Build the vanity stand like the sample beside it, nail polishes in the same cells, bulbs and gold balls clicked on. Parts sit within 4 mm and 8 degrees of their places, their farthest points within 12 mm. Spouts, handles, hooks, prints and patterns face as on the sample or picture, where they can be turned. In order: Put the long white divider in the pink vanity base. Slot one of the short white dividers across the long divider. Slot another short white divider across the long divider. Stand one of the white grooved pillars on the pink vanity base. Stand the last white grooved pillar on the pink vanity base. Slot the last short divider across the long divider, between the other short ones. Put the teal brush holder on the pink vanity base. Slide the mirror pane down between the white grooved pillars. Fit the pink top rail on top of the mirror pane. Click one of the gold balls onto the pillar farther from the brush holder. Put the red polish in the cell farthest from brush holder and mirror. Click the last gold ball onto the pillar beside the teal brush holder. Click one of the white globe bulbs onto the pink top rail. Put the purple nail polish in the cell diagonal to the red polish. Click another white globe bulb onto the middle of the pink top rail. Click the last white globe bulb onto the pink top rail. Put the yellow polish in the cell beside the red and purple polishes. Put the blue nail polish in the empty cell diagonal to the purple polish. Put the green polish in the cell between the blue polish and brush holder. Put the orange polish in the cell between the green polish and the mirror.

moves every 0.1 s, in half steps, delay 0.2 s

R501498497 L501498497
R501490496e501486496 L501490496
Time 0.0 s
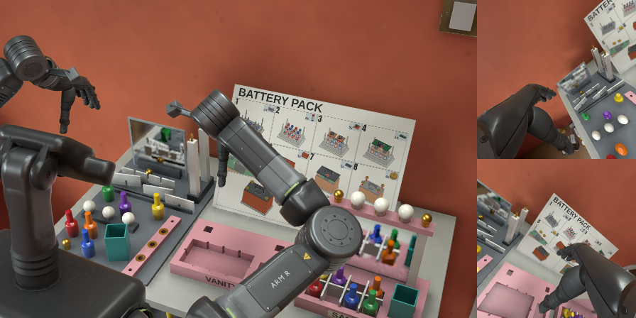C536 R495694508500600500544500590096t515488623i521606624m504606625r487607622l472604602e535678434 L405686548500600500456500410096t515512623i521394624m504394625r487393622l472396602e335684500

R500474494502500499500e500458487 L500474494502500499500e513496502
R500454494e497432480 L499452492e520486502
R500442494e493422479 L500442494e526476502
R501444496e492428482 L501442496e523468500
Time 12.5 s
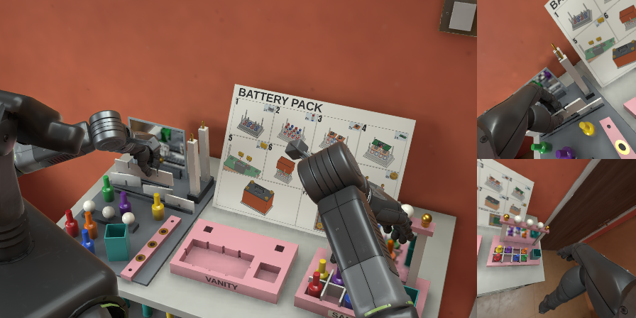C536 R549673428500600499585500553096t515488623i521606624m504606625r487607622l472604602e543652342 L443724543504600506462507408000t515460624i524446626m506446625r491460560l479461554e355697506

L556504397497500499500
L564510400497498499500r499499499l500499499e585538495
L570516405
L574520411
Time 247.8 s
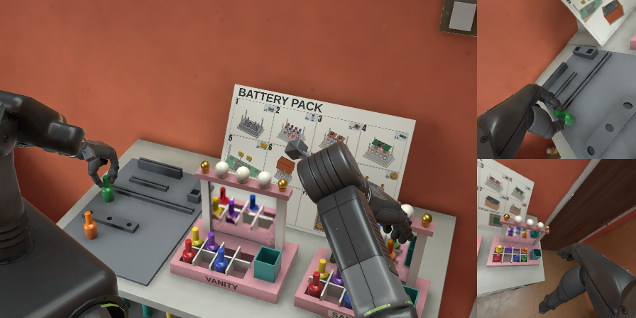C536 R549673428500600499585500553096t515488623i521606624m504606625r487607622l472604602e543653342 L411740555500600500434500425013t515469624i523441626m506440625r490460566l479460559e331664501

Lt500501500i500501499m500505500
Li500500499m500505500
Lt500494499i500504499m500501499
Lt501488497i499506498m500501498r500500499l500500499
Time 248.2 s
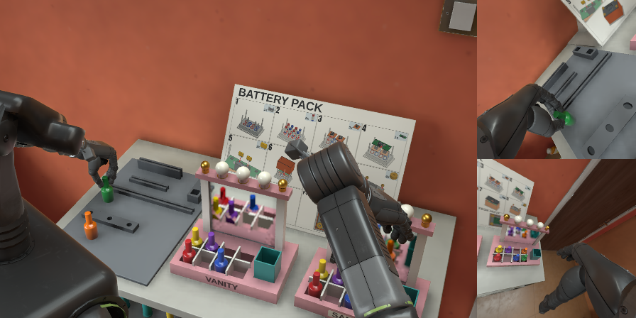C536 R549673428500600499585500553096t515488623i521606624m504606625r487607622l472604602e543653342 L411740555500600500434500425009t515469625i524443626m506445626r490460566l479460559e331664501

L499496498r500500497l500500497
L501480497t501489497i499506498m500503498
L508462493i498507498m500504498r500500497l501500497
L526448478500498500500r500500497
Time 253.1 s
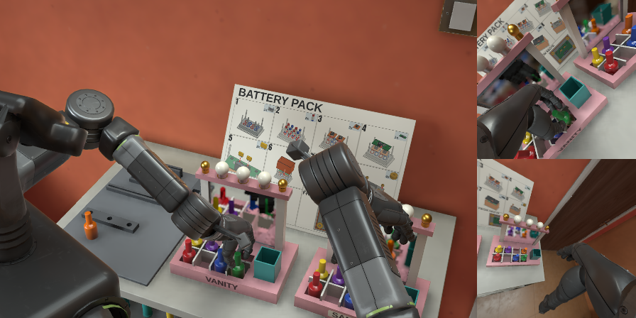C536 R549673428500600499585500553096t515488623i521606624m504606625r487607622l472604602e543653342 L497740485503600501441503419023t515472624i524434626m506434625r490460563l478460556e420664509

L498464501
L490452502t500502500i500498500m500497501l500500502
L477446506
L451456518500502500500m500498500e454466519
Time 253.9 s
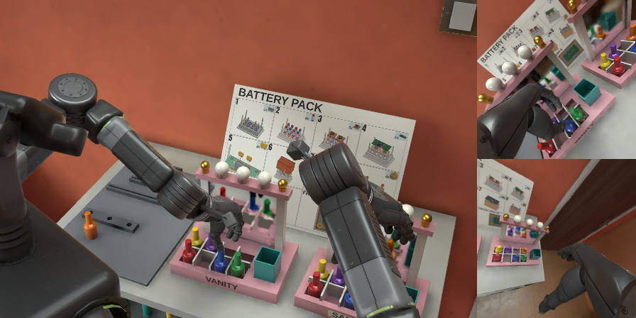C536 R549673428500600500585500553096t515488623i521606624m504606625r487607622l472604602e543653342 L488728488504600501440503420026t515474625i524433626m507432625r490460566l478461559e410656513

L391502540501502502500
L392500541e372500504
L392500541501502502500e365494496
L392496541e360498483
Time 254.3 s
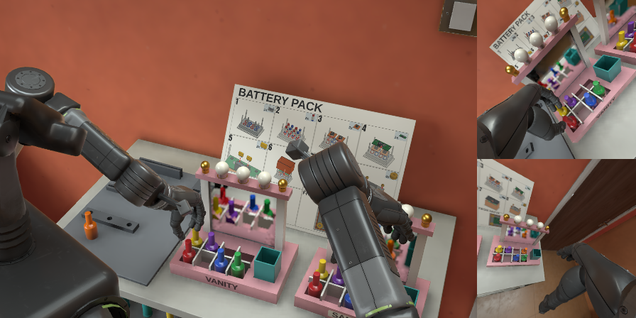C536 R549673428500600499585500553096t515488623i521606624m504606625r487607622l472604602e543653342 L467729497503600501438502421026t515474624i524433626m507432625r490460566l479461560e386656518

L391498540499502503500e351514469
L394490541e347514453
L392492541499502503500e352522437
L392490541e356530420
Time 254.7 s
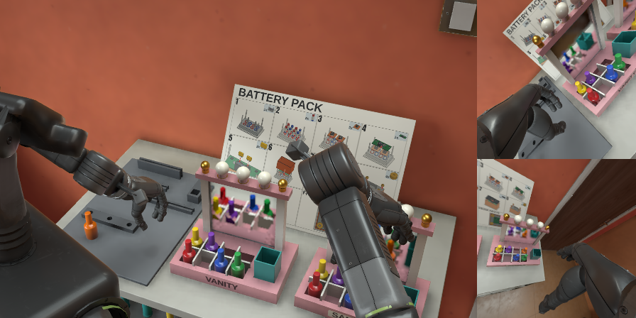C536 R549673428500600499585500553096t515488623i521606624m504606625r487607622l472604602e543653342 L445728505502600501437502422026t515474624i524433626m507432625r490460566l479461560e358657515

L392488541501502502500
L395492540501504502500
L403498537
L424510530501504502500e435536419
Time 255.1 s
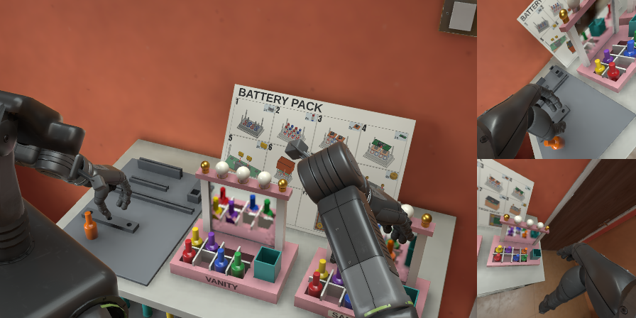C536 R549673428500600499585500553096t515488623i521606624m504606625r487607622l472604602e543652342 L426727513501600500436501423026t515474624i524433626m507432625r490460566l479461560e329662500

L454526519
L484528508
L497516503
hold
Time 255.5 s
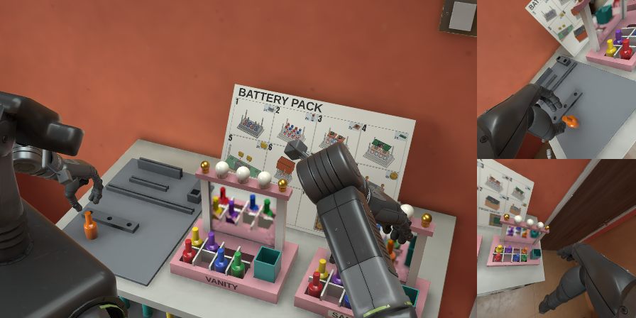C536 R549673428500600500585500553096t515488623i521606624m504606625r487607622l472604602e543653342 L408728519501600500434501425026t515474624i524433626m507432625r490460566l479461560e315669484

hold
hold
hold
hold
L504498499
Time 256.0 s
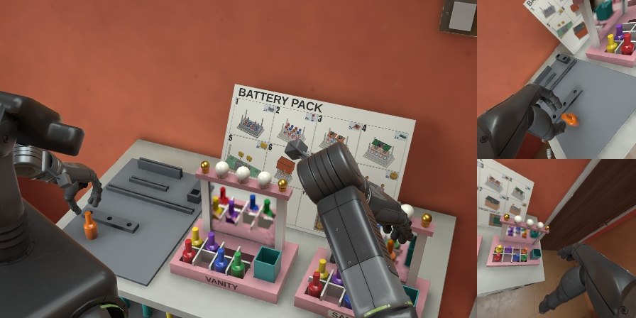C536 R549673428500600499585500553096t515488623i521606624m504606625r487607622l472604602e543653342 L407731520500600500434500425026t515474625i524433626m507432625r490460566l479461560e315669484

hold
hold
hold
L500518500
L500536500e507488512
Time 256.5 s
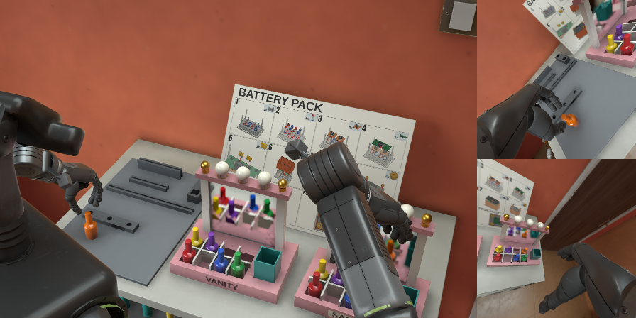C536 R549673428500600499585500553096t515488623i521606624m504606625r487607622l472604602e543653342 L407731520500600500434500425026t515474625i524433626m507432625r490460566l479461560e315669484

L500544500e511484517
L502540499e511486517
L502526499e507492512
hold
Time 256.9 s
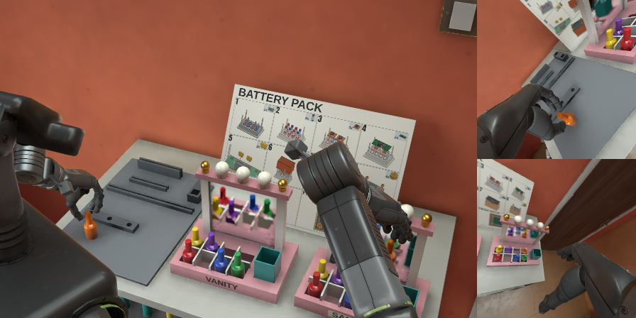C536 R549673428500600500585500553096t515488623i521606624m504606625r487607622l472604602e543653342 L407737520500600500434500425026t515474624i524433626m507432625r490460566l479461560e316667486

hold
Lt500497500i500504500m500503500
L500498500t500494500i500507500m500505500
Lm500505500
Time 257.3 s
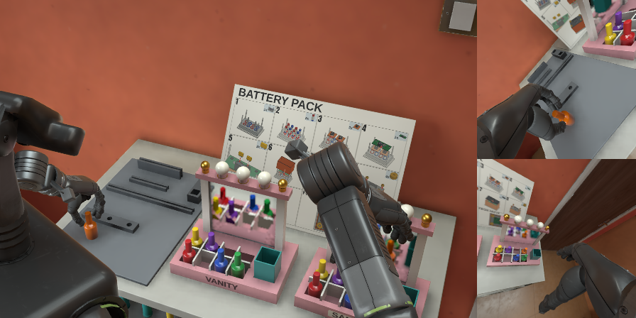C536 R549673428500600499585500553096t515488623i521606624m504606625r487607622l472604602e543653342 L407740520500600500434500425026t515474624i524433626m507432625r490460566l479461560e317666488

Lt500495500i500507500m500505500
Lt500495500i500507500m500505500
Lt500495500i500507499m500505500
Lt500497500i499508499m500505500
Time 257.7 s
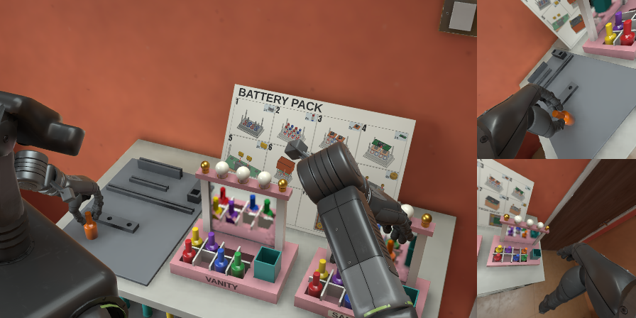C536 R549673428500600499585500553096t515488623i521606624m504606625r487607622l472604602e543653342 L407740520500600500434500425014t515468625i524440626m507438625r490460566l479461560e317666488

Lt500500499i499502499m500505500
Lt501494498i499503499m500501499
Lt502488496i499504498m499502498r500499498l500500498
Lt502485496i499506498m499503498r500500497
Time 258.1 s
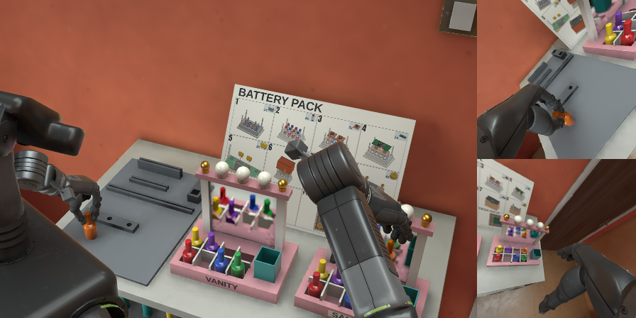C536 R549673428500600499585500553096t515488623i521606624m504606625r487607622l472604602e543653342 L407740520500600501434500425008t514468625i524445626m507443626r490460566l479461560e317666488

Lm499505498r500500497l501500497
L502496499i498507498r500500497
L504480499i498508497r500500497l501499497
L510462498500496500500m500505497r500500497
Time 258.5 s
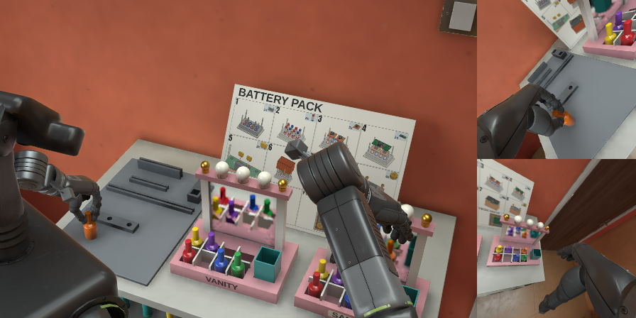C536 R549673428500600499585500553096t515488623i521606624m504606625r487607622l472604602e543653342 L407740520500600500434500425006t515465624i525445626m506442625r490460564l479461558e317666488

L533454492500484500500
L562454482500472500500t501488496r500500497l500500498
L589458474500468500500t501487496m500505498l500500498
L603462473500470500500r500499497l500500498
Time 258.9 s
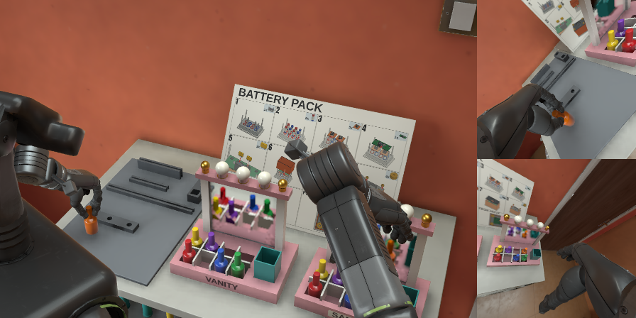C536 R549673428500600499585500553096t515488623i521606624m504606625r487607622l472604602e543653342 L410734519500600500438500422006t515465624i525445626m506443625r490460560l479460555e318666489

L609464471500474500500l500499498e648462597
L608464469500476500500
L606462470500476500500
L607462467500478500500t502487496r499499499l500499499
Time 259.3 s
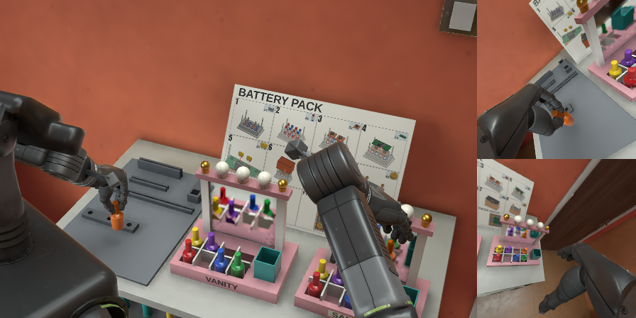C536 R549673428500600499585500553096t515488623i521606624m504606625r487607622l472604602e543653342 L429727514500600500455500411006t514465624i525445626m506442625r490459557l479460552e342660508

L607464467500480500500
L607464467500480500500e650472509
L608468469500478500500r500498499e644472497
L608470469500478500500
